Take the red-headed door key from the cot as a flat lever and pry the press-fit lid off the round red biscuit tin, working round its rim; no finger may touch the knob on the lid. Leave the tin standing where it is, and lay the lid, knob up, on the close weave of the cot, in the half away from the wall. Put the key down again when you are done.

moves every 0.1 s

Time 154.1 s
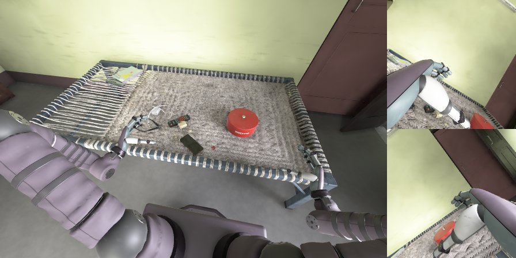C550 R610656338436508577569463562114t515476637i521609641m504609641r487610636l472611618e630578251 L446642368588511546538540417114t515524637i521391641m504391641r487390636l472389618e396565301

R500499499 L500499499
Rm500498500
Ri498500500m500476498r500488501l500497502
Ri496500500m501443479r501451491l498472508
Ri495500500m502434452r502429464l501433494
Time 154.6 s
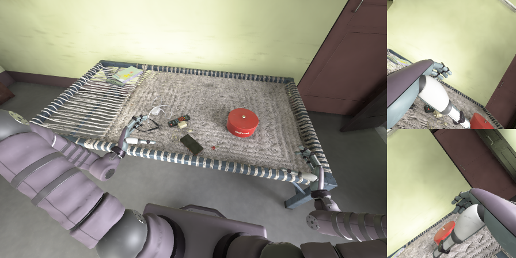C550 R610656338436508577569463562096t515476637i518609641m505564628r488574632l471591625e630578251 L446642368588511546538540417114t515524637i521391641m504391641r487390636l472389618e396564301

Ri496500500m502457447r504442438l505425459
Rm502484464r502473452l506456439
Rl504489455
Rm500499495r501499492l501503482
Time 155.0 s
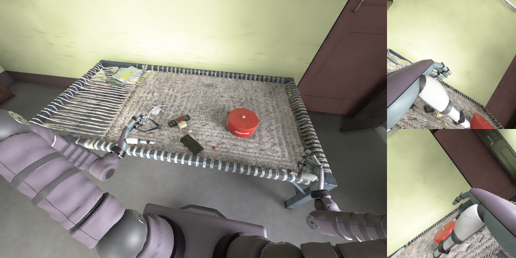C550 R610656338436508577570463562082t515475637i515609641m507535581r491531576l477530566e630578251 L446642368588511546538540417114t515524637i521391641m504391641r487390636l472389618e396564301

Rr500501494l501502495
Rr500501495l501501498
Li501500500r500512501l500503502
Li502500500m501500500r501549491l498528508
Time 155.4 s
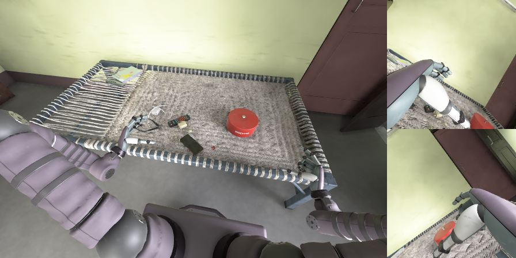C550 R610656338436508577569463562082t515475637i515609641m506535580r491532570l478532563e630578251 L446642368588511546538540417114t515524637i522391641m504391641r487399637l472392620e396564301

Li502500500m502500500r502571464l501567494
Lr504558438l505575459
Li501500500r502527452l506544439
Ll504511455
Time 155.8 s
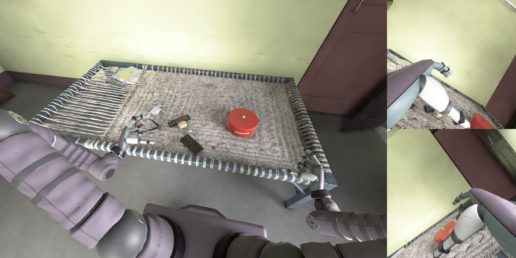C550 R610656338436508577569463562082t515475637i515609641m506535580r491532570l478532563e630578251 L446642368588511546538540417114t515525637i524391641m506391641r491468577l476471573e396564301

Lr501501492l502498484
Rt500501500i500499500 Lt500499500i500501500m500501500r500499494l501498495
R495501503499499498500t500511502i500488500 L503501501498500499500t500489502i500512500m500512500r500499495
R489503508497497494500t500514502i500488500 L509503502494500497500t500486502l500499498
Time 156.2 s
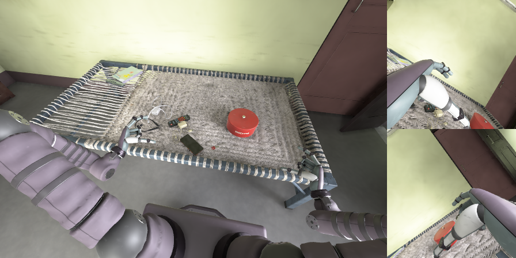C550 R609657339436509576569463562073t515480638i515602641m506535580r491532570l478532563e630578251 L446642368588511546538539416106t515519638i524398641m506398641r491468570l478468563e396564301

R477507517494494487500t500515502i500488500 L519508505488500494500t500485502i500511500m500512500
R465511527491491480500i500488500 L530512507481499490500i500512500m500512500
R456514534489488476500i500488499 L538515510476499488500i500512500m500512500
R450516537488487473500i500488494 L543517511473499487500i500512500m500512500
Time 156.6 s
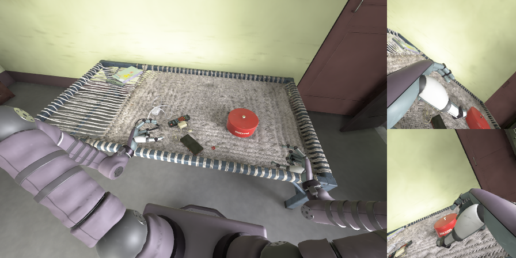C550 R598662347432530568553456572052t515494641i515586640m506535580r491532570l478532563e628575257 L456646371589510544542516411078t515506641i524413641m506413641r491468570l478468563e398564303

R448517538487486472500t500504498i500488486 L545518512471500486500t500496498i500512500m500512500
R446517539487486471500t500508496i500488484 L545519511470499486500t500491499i500512500m500512500
R446517539486486471500t500511490i500489489 L544518511470499486500t500489500i500512500m500512500
R445517539486487471500t499511485i500489496 L545518511470499486500t500489500i500512500m500512500
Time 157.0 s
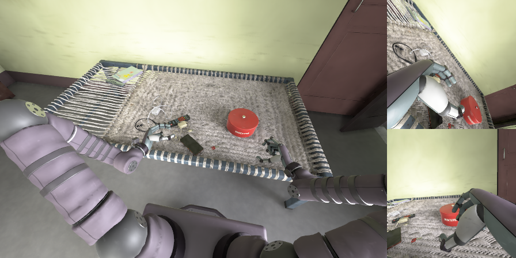C550 R581669359437559551527455585034t516504633i515570623m506535580r491532570l478532563e621569269 L470653375591509541542480412053t515497640i524429641m506429641r491468570l478468563e402564308

R445516540486487471500t500510486i501488500 L545518512471499486500t500490500i500512500m501512500
R445517540487487471500t500512491i501489500 L545518512471499486500t500491500i500512500m501512500
R444518539487486471500t500509497i501495500 L545519511471499486500t500492500i500506500m500505500
R443518539486486471500t501512499i501496499 L545518511470499486500t500492500i500504500m500504500e510509518
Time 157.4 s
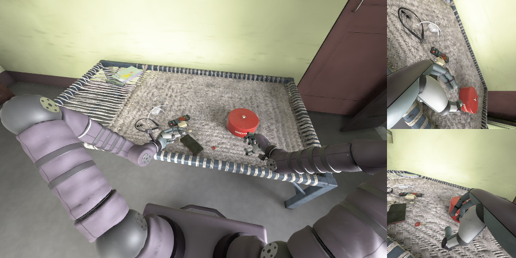C550 R564677371454583532500464593015t515517622i516559623m506535580r491532570l478532563e610563284 L485659379592507539536446424029t515485640i524441641m506441641r491468570l478468563e406565314

R445517537487487472500t501509500 L544518511472500487500t500490500
R447516535488488474500t501508500i500498500 L541516510473500488500t500497500m500501500
R449516533488488475500t499497499i500497499e421491549 L538515510475499489500t500493498i499504498m500504498r500500499l500500498
R450517533489488476500t500501498i501492496m500500497r500500497l500500497e412496546 L539515510475499488500t500494500i500500499m500500499r500501500l500500499
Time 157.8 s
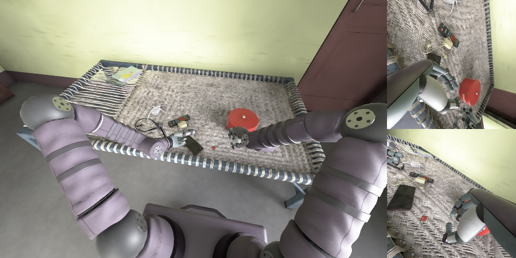C550 R549684382477596515479481596007t516523621i517556622m506535579r491532570l478532563e588559301 L499664382592505538527421445017t515477639i523445640m507444640r491468570l478468562e409569319

R451519532489489476500t501501500i500499500m500500501r500499500l500500499e403502542 L541517510473499487500t500493499i500503499m500503499r500500499
R459525526492491481500m500500501r500500501e413511537 L543518511472500487500t501488497i499505498m499505498r500499497l500499497
R469530519494493486500t500501500i500501501r500500501e433519531 L544519512471500487500t500498499i500500501m500500501r500499500l500500501
R483537510497496492500t500501500i500501500r500500501l500500501e461526527 L544518512472499487500t499503501i500496501m500496501r500500502
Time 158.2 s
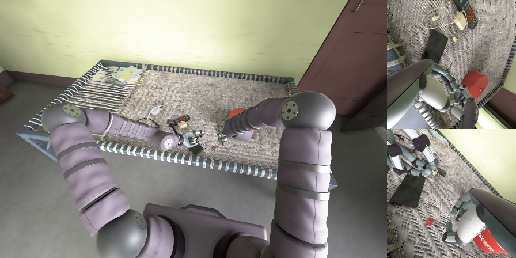C550 R538693389496600504467495594004t516526621i517555622m506535579r491532570l478532562e562562313 L513671386593502537513405472008t516469638i523446640m506446639r491467569l478468561e406582326

R492541504 L542517512473499487500i501495502
R498537500 L535513510477499489500m500498501
R500529499 L526509507482499491500
R500517499 L515504503
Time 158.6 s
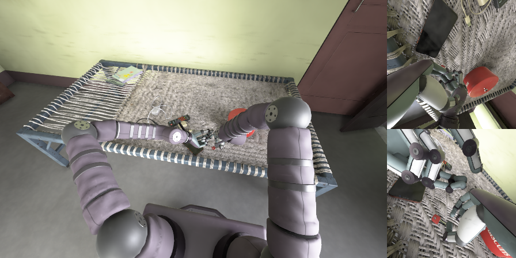C550 R536705389499600503465497594004t517527622i517556623m506535580r491532571l478532563e558571319 L524675389593500538501400497016t515473639i524442641m506442641r491468570l478468563e402606331

L508502501
hold
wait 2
R500499500 L500499499
hold
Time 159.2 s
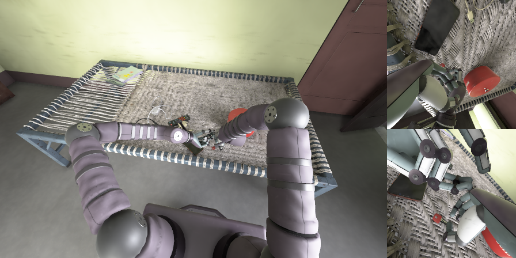C550 R537706390499600503466496594004t517527622i517556623m506535580r491532571l478532563e558572321 L525676390593500538500400499016t515473639i524442641m506442641r491468570l478468563e402609332

hold
hold
L500498499
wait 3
R500503499500501500500
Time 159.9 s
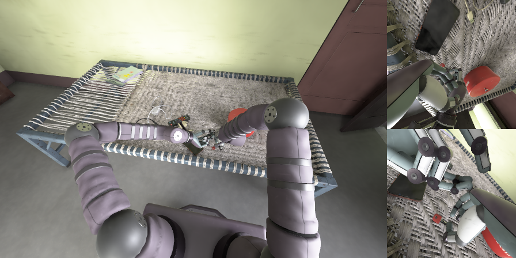C550 R536706390499600503466496594004t517527622i517556623m506535580r491532571l478532563e558572321 L525675389593500538500400499016t515473639i524442641m506442641r491468570l478468563e402609331

R500506498500502500500
R499509498500503500500
R499510498500503500500
R499510498500503500500
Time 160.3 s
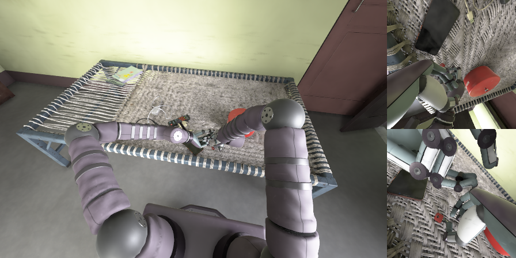C550 R536709389499600503468497595004t517527622i517556623m506535580r491532571l478532563e556574322 L525675389593500538500400499016t515473639i524442641m506442641r491468570l478468563e402609331

R499510498500503500500
R499508498
R499506499
hold
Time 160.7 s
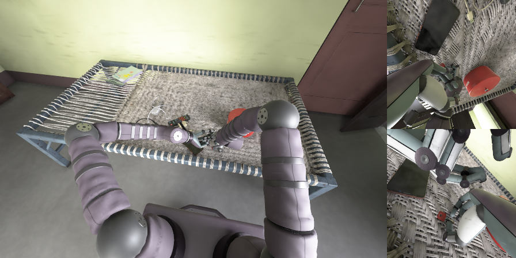C550 R536712389499600503470497595004t517527622i517556623m506535580r491532571l478532563e555576323 L525675389593500538500400499016t515473639i524442641m506442641r491468570l478468563e402609331

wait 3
R501501500t500501500
R501502500
hold
R500503499t500505501i500496501
hold
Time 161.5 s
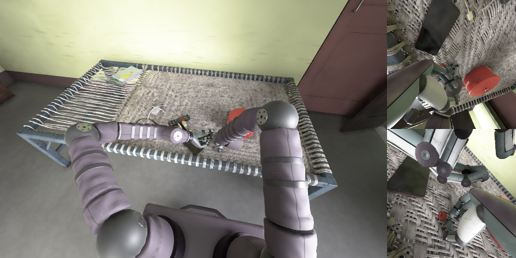C550 R536712389499600503471496595000t517530621i517555623m506535579r491532571l478532563e555577323 L525675389593500538500400499016t515473639i524442641m506442641r491468570l478468563e402609332

Ri500495501
Ri500495500
Ri500495500
Rt500497500i500499500
R501503498t501501499i501497498m500500499r500501498l500500499
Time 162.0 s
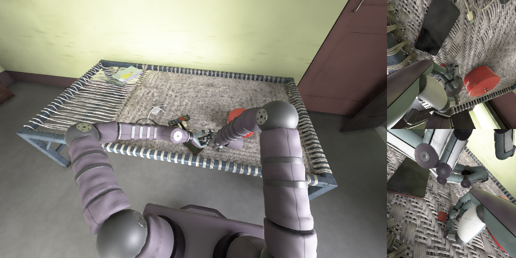C550 R536712390499600504471496595000t516531621i517551622m507535579r491532571l478532563e555577323 L525675390593500538500400499016t515473639i524442641m506442641r491468570l478468563e402609332

Rt500504498i501495497m500500496r500500496l500500497 L501499499
Rt500505498i501494497r500500496
Rt500506498i501493497m500500496r500500496l500500497
Rm500500496r500501496l500501497
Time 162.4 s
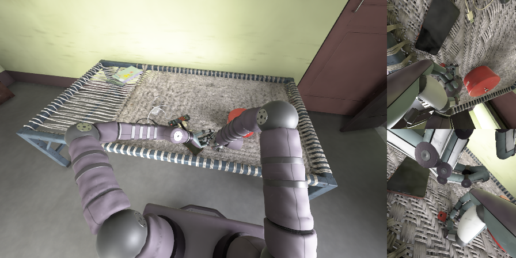C550 R536712389499600504471496595000t517531620i517551622m507535574r491532565l478532559e555577323 L525675389593500538500400499016t515473639i524442641m506442641r491468570l478468563e402609332

Rm500500496l500501497
Rm500500496r500501497l500501497
Rm500500496r500501497l500501497
hold
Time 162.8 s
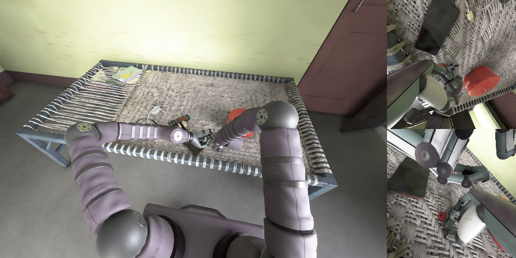C550 R536712389499600504471496595000t517531621i517551622m507535569r491534561l478533555e555577323 L525675389593500538500400499016t515473639i524442641m506442641r491468570l478468563e402609332

Rm500501497r500501497l500501497
R501501498
R501499498
R501496498t501506498m500502499r500502499l499501499
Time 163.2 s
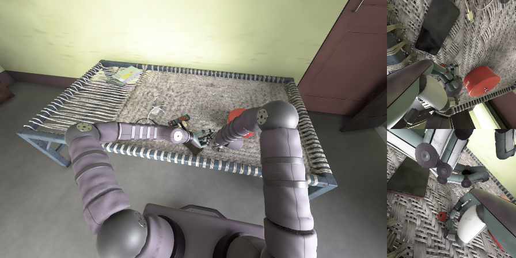C550 R536712389499600503471496595000t517531621i517551622m507536567r491535559l478534552e555577323 L525675389593500538500400499016t515473639i524442641m506442641r491468570l478468563e402609332

R501492498500501500500
R500486500500503500500
R501479500500507500500
R502473500499511499500
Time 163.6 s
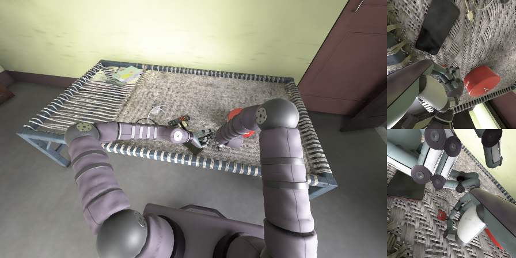C550 R536708389499600503475497597000t517531621i517550622m507538566r491536558l477535552e553574322 L525675389593500538500400499016t515473639i524442641m506442641r491468570l478468563e402609331

R509469500499513499500
R519469500499513499500
R531472501499511500500 L503500499
R540476501499509500500 L507500499
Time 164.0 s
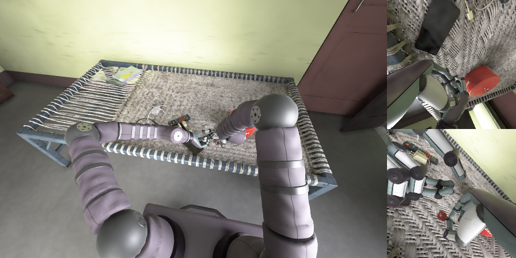C550 R545699387500600502489498599000t517531621i517550622m507538566r491536558l477535552e549566314 L528676387593500537500400499016t515473639i524442641m506442641r491468570l478468563e405609330

R546479501499507500500 L515500498
R550480501499506500500 L525500497
R551480501499506500500 L534500496
R551481500499506500500 L540501495
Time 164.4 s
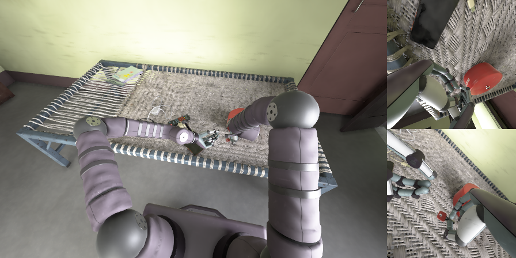C550 R558692390500600501496499600000t517531621i517550622m507538566r491536558l477535552e554562314 L533676389593500538500400499016t515473639i524442641m506442641r491468570l478468563e409606336

R550481501500506499500 L542501495
R551480501500506499500 L543501495
R551480501500506500500 L543501495
R551480501499506500500 L543501495e548489514
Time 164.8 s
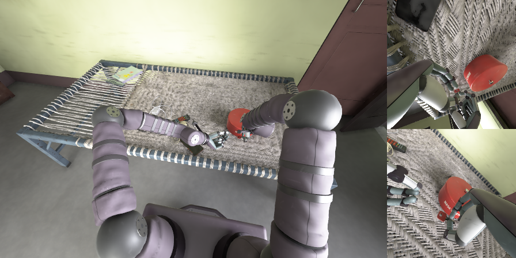C550 R574686390500600501502499600000t517531621i517550622m507538566r491536558l477535552e561559311 L547676387593500538500400499016t515473639i524442641m506442641r491468570l478468563e425599342

R549481501499506500500 L542501495e546491511
R547481500499506500500 L542501496e545493509
R537483499500505500500 L542501495e546492507
R522487496500504500500 L542501495e547494506
